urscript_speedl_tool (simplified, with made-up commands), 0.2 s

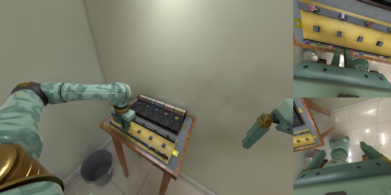R 294 221 104, 0 100 0, 84 0 -54, 110. L -108 406 332, 0 100 0, 84 0 -54, 14. Base. Head 32 34. Camera 435, 0 55 83, 100 0 0

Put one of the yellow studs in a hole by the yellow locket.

right: speedl(in_tool([0.000, 0.000, 0.000, 0.00, 0.00, 0.00]), a=5)
right: rq_move(0)
left: speedl(in_tool([0.084, 0.077, -0.048, 0.00, 0.00, 0.00]), a=5)
left: rq_move(246)
set_base([0.000, 0.000, 0.00])
set_head([0.00, 0.00])
